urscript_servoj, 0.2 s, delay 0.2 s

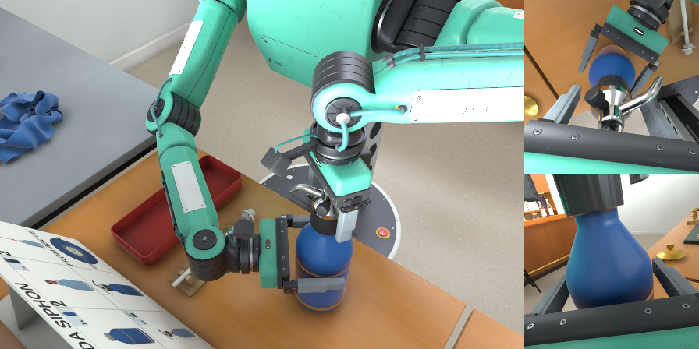R joints 57 -11 -71 57 139 -71 91, 453 317 130, -67 74 0, 74 67 -1, 110. L joints 132 62 -122 123 108 -85 26, 461 307 237, 0 1 -100, -49 -87 -1, 84. Torso joints 529. Camera 814 512 722, -50 -49 -71, -67 74 -3
servoj([0.9898, -0.1876, -1.2348, 0.9903, 2.4181, -1.2373, 1.5918]) # right
rq_move(0) # right
servoj([2.2952, 1.0766, -2.1337, 2.1478, 1.8837, -1.4844, 0.4495]) # left
rq_move(60) # left
set_torso([0.529])

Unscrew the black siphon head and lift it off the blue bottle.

servoj([0.9899, -0.1881, -1.2350, 0.9912, 2.4178, -1.2363, 1.5938]) # right
rq_move(93) # right
servoj([2.2932, 1.0762, -2.1335, 2.1467, 1.8836, -1.4830, 0.4485]) # left
rq_move(153) # left
